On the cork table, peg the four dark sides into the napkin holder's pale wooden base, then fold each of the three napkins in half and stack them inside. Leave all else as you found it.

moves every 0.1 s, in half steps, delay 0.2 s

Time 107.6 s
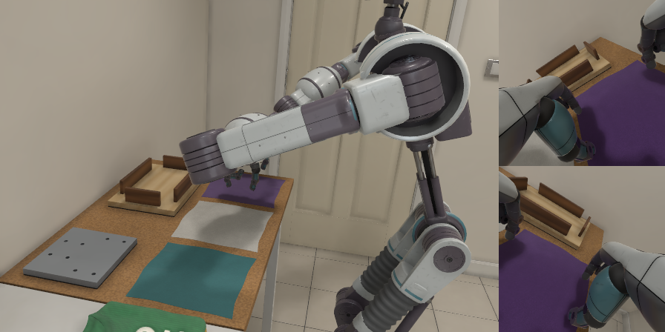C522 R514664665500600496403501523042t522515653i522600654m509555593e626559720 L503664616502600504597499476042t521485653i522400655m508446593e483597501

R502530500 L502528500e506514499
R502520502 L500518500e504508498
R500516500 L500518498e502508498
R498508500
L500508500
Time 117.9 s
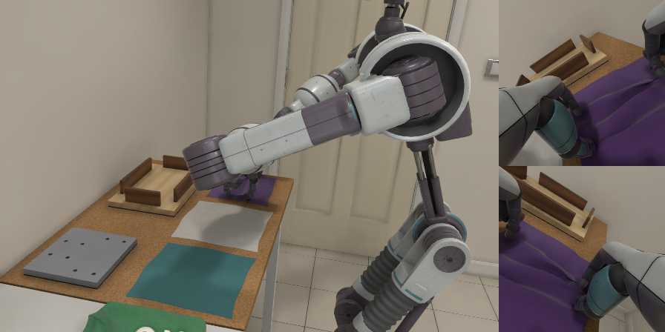C522 R514672665499600496403500524007t522538652i524578653m509554593e623562719 L502671617501600504597500477035t521480654i521404655m508445593e484601502

Rt499489501i498510502
Ri498510502 Lt500501500
Rt500493501i498510502
Rt500495501i498511502
Rt500497501
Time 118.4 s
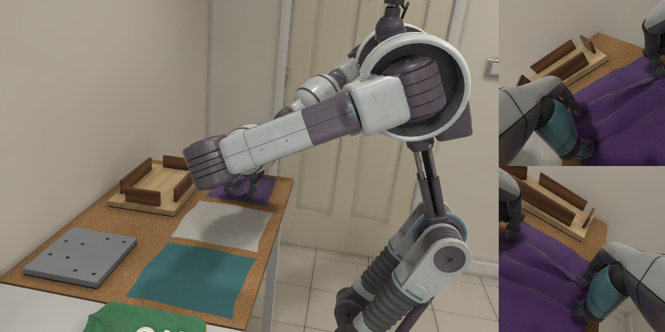C522 R515672665499600496403500524018t521529653i523581654m509554593e623562719 L502672617500600505597501477035t521480653i521404655m508445593e484601502

Rt500498501i498512501
Rt500499501
Rt501499500
Rt501500500
Rt501504499i500501500
Rt501510498i501493499m500500498
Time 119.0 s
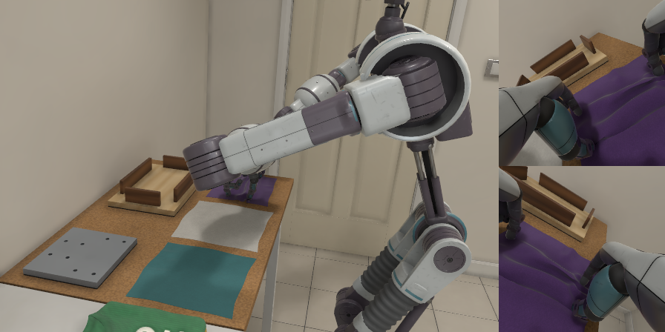C522 R515672665499600496403500524020t521529654i522586655m509554593e623562719 L502672617500600505597501477035t521480653i521404655m508445593e484601502

Rt502516497i502487497m500499496 Li499503499
Rt502521495i503480495
Rt501513497i502484496m500500496
Rt500505499i501492498m500500496
Rt499498501i499503501m500500496
Rt499495502i499505502m500500496 Lt500501501i499503501
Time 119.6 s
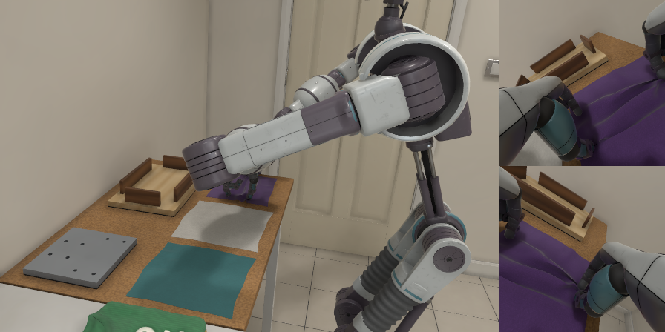C522 R514673665499600496403500524000t523548650i525569651m509554588e623562719 L502672617501600504597500477035t521480653i521404654m508445593e484601501

Rt499494502i499505502m500500496 Li500503501
Rt499494502i499505502m500501497
Rt499494502i499505502m500501499
Rt499494502i499505502m500501502 Li500502500
Ri499506502m500500504
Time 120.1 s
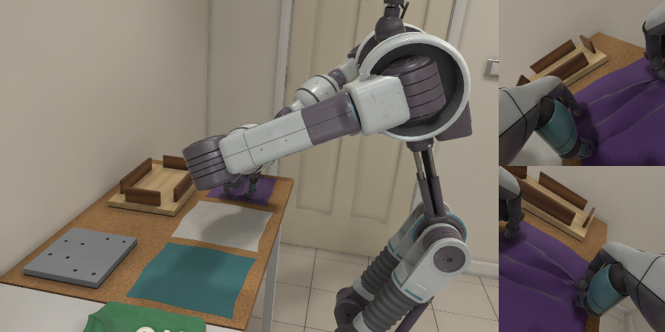C522 R514673665499600496403500524000t522546651i524572652m509554582e623562719 L502671617501600505597500477035t521480654i521404655m508445593e484601501

Rm500500505
Rm500500504
Rt500495502m500500503
Rm500500503
Li500501500
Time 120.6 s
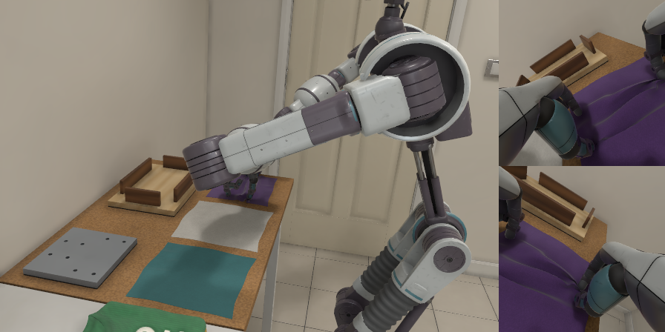C522 R514672665499600496403500524000t522545652i524573653m509554589e623562719 L502671617501600505597500477035t521480654i521404655m508445593e484601501

Lt501502499
Rm500500501
hold
Lt500499500
Rm500500501
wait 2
